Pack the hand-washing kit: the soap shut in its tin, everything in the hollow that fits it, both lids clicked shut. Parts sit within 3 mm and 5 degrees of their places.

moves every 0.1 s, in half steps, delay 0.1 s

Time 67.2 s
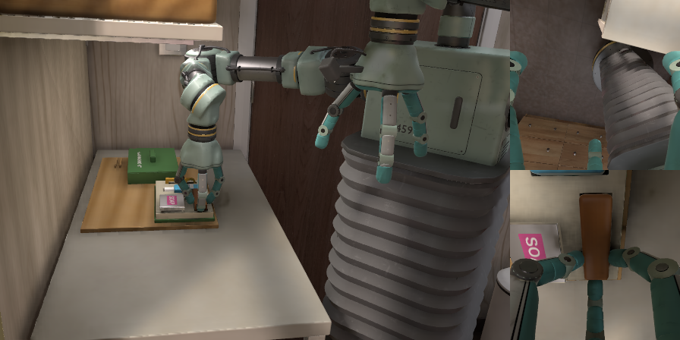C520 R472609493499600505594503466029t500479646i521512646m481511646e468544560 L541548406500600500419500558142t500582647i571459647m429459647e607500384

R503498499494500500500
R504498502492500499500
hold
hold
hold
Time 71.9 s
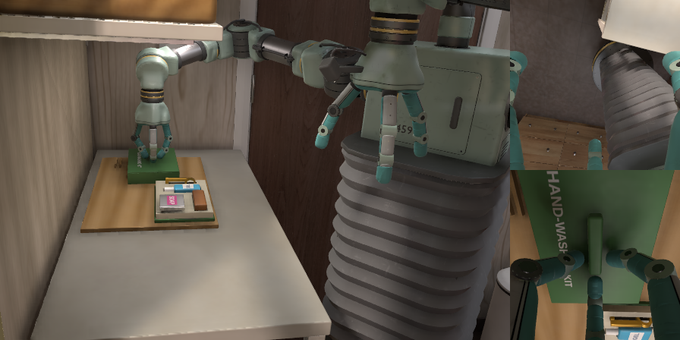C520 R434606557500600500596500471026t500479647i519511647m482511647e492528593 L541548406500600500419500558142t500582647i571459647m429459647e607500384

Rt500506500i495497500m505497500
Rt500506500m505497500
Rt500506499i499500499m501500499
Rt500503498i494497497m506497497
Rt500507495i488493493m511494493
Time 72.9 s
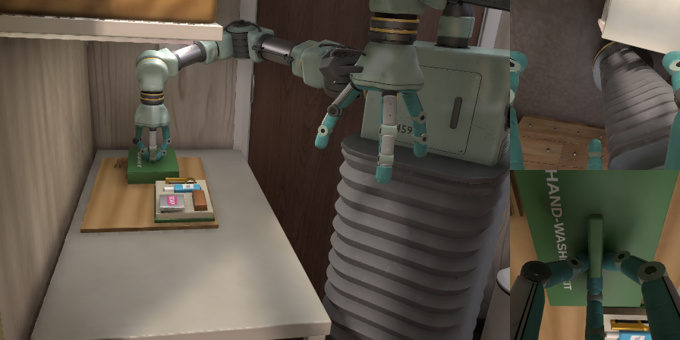C520 R433606557500600500596500471012t500486646i513508646m488507646e492529593 L541548406500600500419500558142t500582647i571459647m429459647e607500384

R509438467501500503500
R515436441501502503500
R521438418500502504500e481504483
R526450394500502504500e467514471
R531464377500502506500
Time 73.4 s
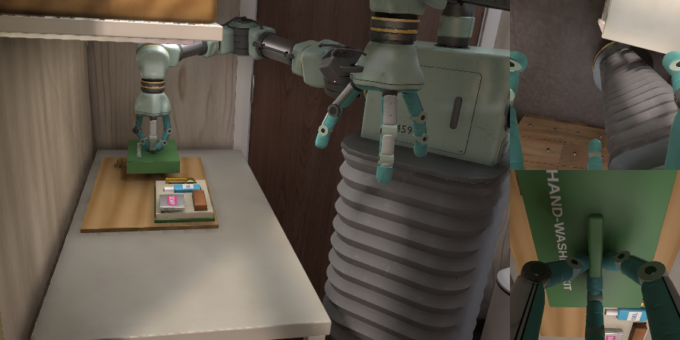C520 R435597550498600500595502470012t500486646i513507646m488506646e491527592 L541548406500600500419500558142t500582647i571459647m429459647e608500384

R532476364500502506500
R534486360500502506500
R535492358500502506500
R536496359500502506500
R533498367500502506500
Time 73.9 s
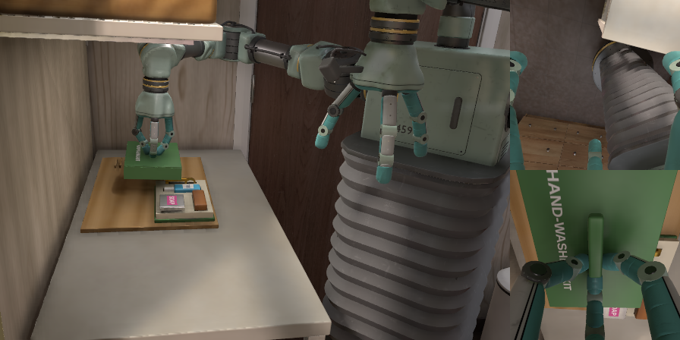C520 R440593526495600500595505469012t500486646i513507646m488506646e483531584 L541548406500600500419500558142t500582647i571459647m429459647e607500384

R530500380
R525502402498502504500
R522504427
R515502454
hold
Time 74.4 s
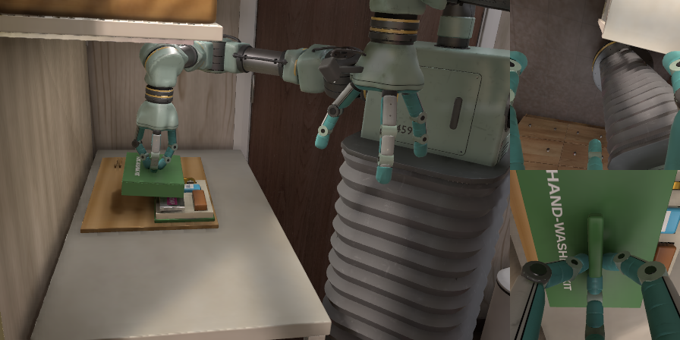C520 R445593504492600500594508468012t500486646i513507646m488506646e473538571 L541548405500600500419500558142t500582647i571459647m429459647e607500384

Ri485490492
hold
hold
R536496506497502501500
R568498513496502500500
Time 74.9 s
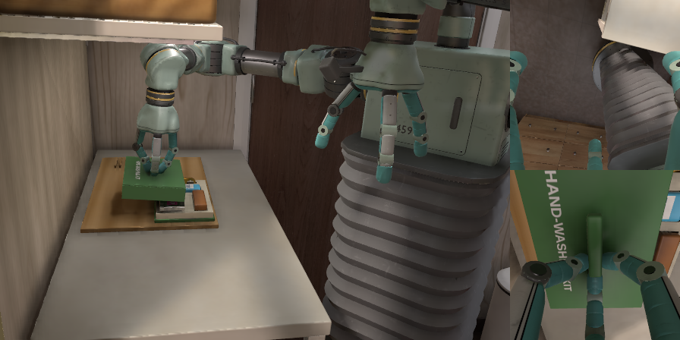C520 R446594501492600500594508468012t500486646i513507647m489506646e472539569 L541548406500600500419500558142t500582647i571459647m429459647e607500384

R595498517
R600496520
R582500516
R556504510
R532514507
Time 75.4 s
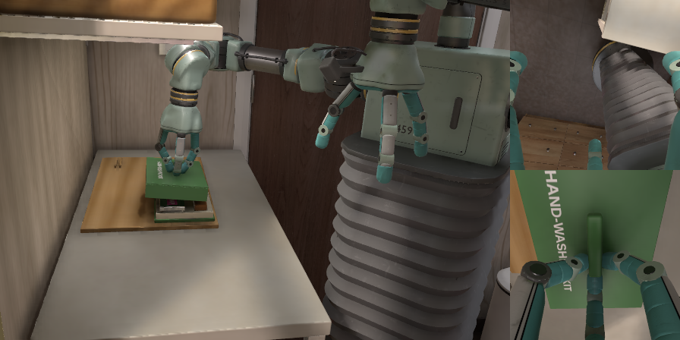C520 R459594504491600498594508467012t500486646i513507647m489506646e475536575 L541548406500600500419500558142t500582647i571459647m429459647e608500384

R516520502
R508522501
R504520502
R504516502
R504512502
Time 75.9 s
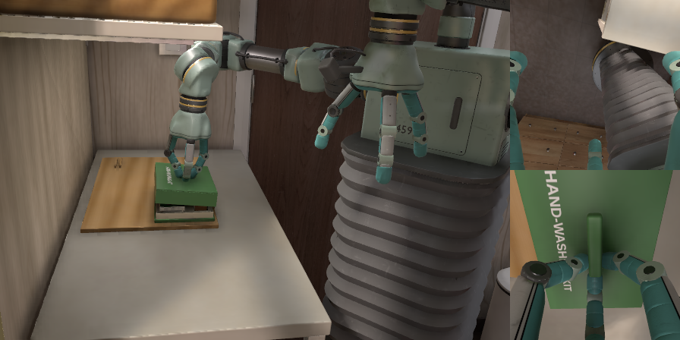C520 R463598504492600498594507467012t500486646i513507647m489506646e476535576 L541548406500600500419500558142t500582647i571459647m429459647e607500384

R503506497t500512494i484491491m514493493
R502502494
R503504493502500501500
R502506494506502502500
R499506497
